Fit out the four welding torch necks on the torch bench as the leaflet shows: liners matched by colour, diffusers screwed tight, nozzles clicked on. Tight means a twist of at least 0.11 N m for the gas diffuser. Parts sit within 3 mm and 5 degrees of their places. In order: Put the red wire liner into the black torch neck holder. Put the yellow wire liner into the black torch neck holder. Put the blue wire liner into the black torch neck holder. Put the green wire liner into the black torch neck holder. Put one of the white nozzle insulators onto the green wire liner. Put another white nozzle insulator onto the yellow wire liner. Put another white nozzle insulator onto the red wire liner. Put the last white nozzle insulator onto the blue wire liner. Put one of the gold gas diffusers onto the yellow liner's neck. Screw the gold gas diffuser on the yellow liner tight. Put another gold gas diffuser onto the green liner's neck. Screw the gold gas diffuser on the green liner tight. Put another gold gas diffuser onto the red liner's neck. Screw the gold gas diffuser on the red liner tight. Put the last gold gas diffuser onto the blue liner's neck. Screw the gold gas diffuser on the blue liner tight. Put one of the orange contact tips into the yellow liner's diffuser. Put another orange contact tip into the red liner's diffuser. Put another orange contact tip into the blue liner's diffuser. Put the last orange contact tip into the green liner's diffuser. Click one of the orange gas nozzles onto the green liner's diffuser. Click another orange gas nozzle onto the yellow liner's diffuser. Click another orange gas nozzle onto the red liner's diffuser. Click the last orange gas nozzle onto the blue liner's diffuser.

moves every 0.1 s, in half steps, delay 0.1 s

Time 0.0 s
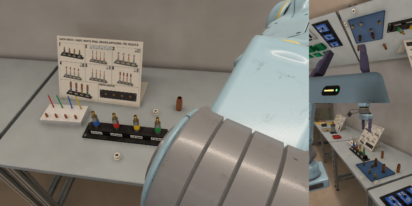C544 R557588332501600500401501517072e510537265

hold
B500504501
B500515505
B500530511
B500544515
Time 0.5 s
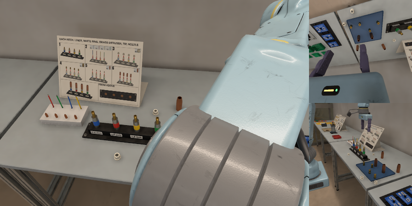C544 R552589333500600500401500516072e507537266

B500552518
B501555519
B503553518
B503547516
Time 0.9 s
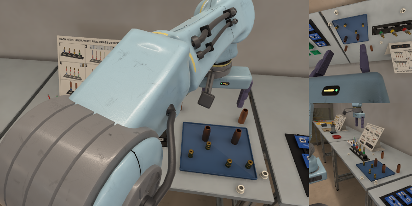C544 R524588340501600500401501510072e484537270

B502537513
B502524509
hold
hold
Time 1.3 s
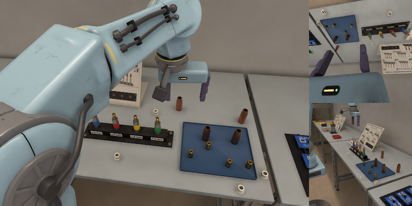C544 R506588344501600500400501507072e466537273

hold
hold
hold
hold
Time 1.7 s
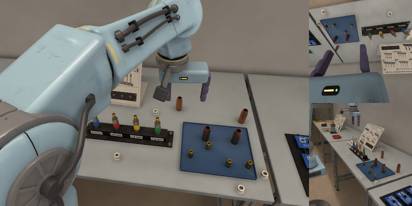C544 R507588344501600500400501507072e467537273

R493500504498510501460
R480502510498520501460
R464506520496532501460
R448510529494540502460
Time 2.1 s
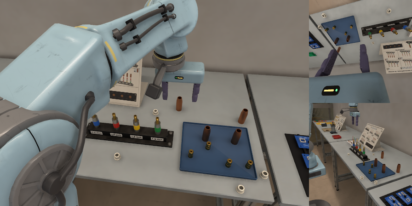C544 R504589346500600499401500517053e466538274

R433520540494546502467
R421528548494548502500
R415532550494548502500
R413532551495546504500
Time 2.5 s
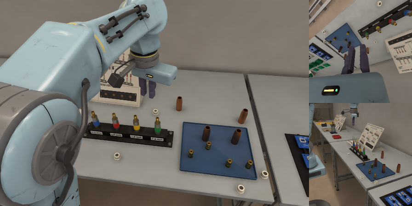C544 R488594355498600495413501550013e465539279

R413534551497544503500
R412536553497544503500
R413536551497542505500
R413536551497540505500
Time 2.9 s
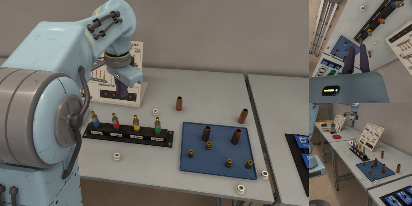C544 R469601366494600494435501576013e463541288

R414536553497540505500
R414538553497542505500
R414540553499540504500
R414540553499540504500
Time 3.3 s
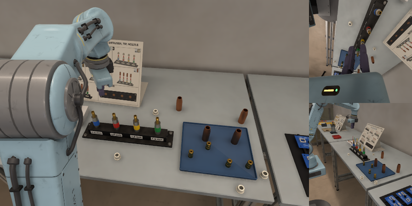C544 R448610379488599495464500593013e458546302

R414538553499540504500
R414540553499540504500
R416540552499540504500
R416540554502540506500
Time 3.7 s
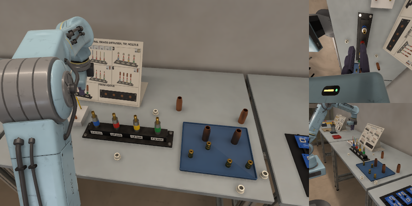C544 R432618389485599498489501599013e452551310

R414540554502540506500
R416540552502540506500
R418542553501542504500e457544543
R418542553503542503500
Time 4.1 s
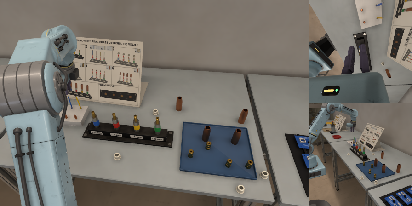C544 R413627400481598503520501598013e442560320

R418542553504542505500
R420542553504544505500
R421544555504546505500
R424544551504546505500
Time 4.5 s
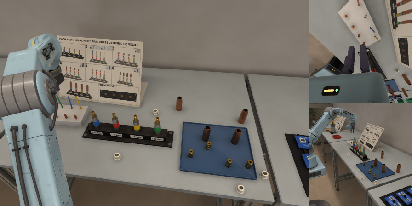C544 R392638413481597512555500584013e427575331

R435542546506546505500
R449536537505544503500
R468524525505534503500
R482516516505522503500
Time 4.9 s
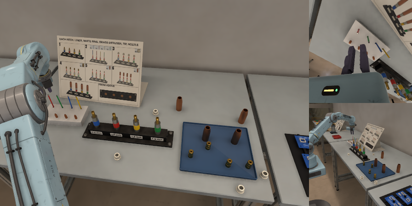C544 R381645420483597520576500565013e419585334

R496506508503510501500
hold
R501500502
hold
R501502502
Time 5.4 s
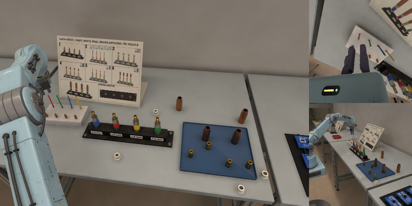C544 R379646422484596522581500559013e416587335

R496516508496500501500
R491530511492500502500
R488536510
R491526505498500501500
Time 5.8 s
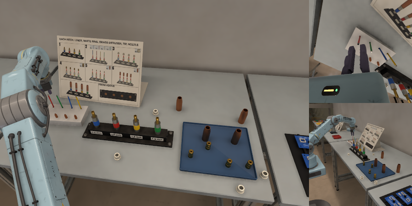C544 R378651424483597519581503559013e416592338

R494514502
hold
hold
R499500498500500500487
